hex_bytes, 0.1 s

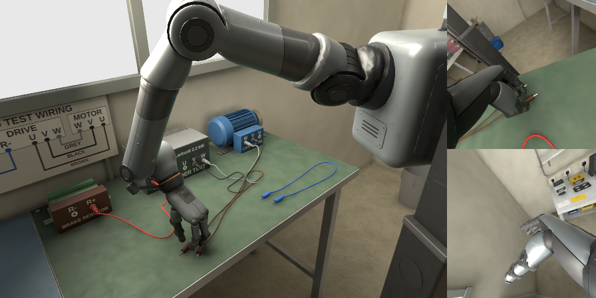R 687 1 1030, -62 39 68, 78 32 54, 96, tips 17 -13 122, 29 106 123, 6 107 125, -18 107 121. L -107 539 554, -7 100 -5, -86 -4 52, 20, tips 17 -29 123, 25 -65 125, 6 -66 125, -13 -40 67. Base. Camera 566, -2 46 89, 100 3 0

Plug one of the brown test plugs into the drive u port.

8008008008008008000008008008008008008008008008008008008007FF7FA839800800800DFB8007B27FF8018257FD80082A7EF8008027DE800800800
